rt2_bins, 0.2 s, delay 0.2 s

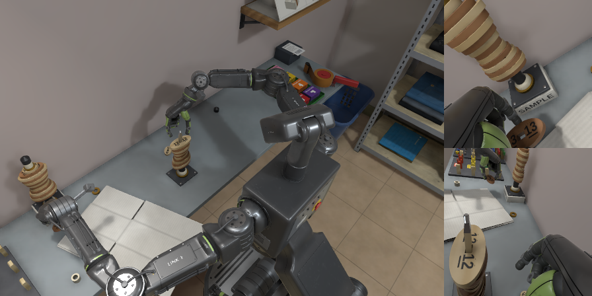R 512 14 166, -32 20 -93, 54 84 -1, 33, tips 15 13 124, 15 78 125, 6 44 74, -10 40 66, -21 39 60. L 528 520 94, 1 0 -100, -99 -14 -1, 19, tips 15 -23 124, 15 -71 125, 6 -45 63, -10 -42 56, -22 -42 51. Base. Camera -205 618 1123, 42 -52 -74, -73 -68 6

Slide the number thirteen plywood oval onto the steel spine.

0 128 127 122 127 128 112 176 128 127 128 128 126 128 128 128 128 128 128 128 128 128 128 122 92 146 127 128 126 245 128 128 128 128 128 128 128 128 128 128 128 128 128 128 128 128 128 128
